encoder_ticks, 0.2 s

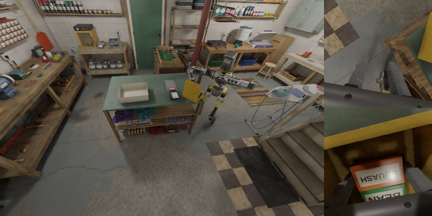R joints 113 50 -118 94 -76 79 -51, 474 -277 884, 0 0 -100, -100 1 0, 89. L joints 118 24 -92 112 -78 89 -93, 383 38 1003, 26 0 -97, -1 -100 0, 36. Torso joints 317. Base. Camera 1769 155 1925, -57 -40 -72, -60 80 3
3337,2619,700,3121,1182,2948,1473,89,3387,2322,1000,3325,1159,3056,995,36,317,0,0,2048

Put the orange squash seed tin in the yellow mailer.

3329,2586,712,3131,1186,2942,1515,83,3387,2322,1000,3325,1158,3056,995,36,317,0,0,2048
